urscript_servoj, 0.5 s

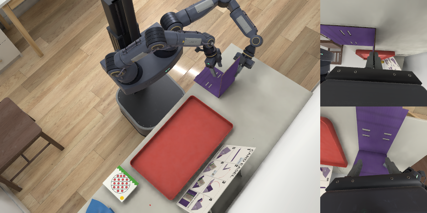R joints -56 61 5 77 -45 51 63, 412 245 139, 42 7 -91, -38 92 -11, 69. L joints 72 61 65 82 -23 68 -97, 484 325 84, 14 -77 -62, 99 15 3, 2. Torso joints 467. Base. Camera 982 -512 1694, -36 21 -91, 63 77 -7
servoj([-0.9842, 1.0666, 0.0829, 1.3496, -0.7853, 0.8908, 1.0911]) # right
rq_move(95) # right
servoj([1.2487, 1.0724, 1.1359, 1.4284, -0.3942, 1.1861, -1.6933]) # left
rq_move(250) # left
set_torso([0.467])
set_base([0.000, 0.000, 0.0000])

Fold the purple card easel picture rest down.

servoj([-0.9046, 0.9771, 0.2823, 1.1180, -0.8058, 1.2211, 0.1537]) # right
rq_move(255) # right
servoj([1.2603, 1.0728, 1.1394, 1.4431, -0.4006, 1.1687, -1.7065]) # left
rq_move(255) # left
set_base([0.000, 0.000, -0.0002])
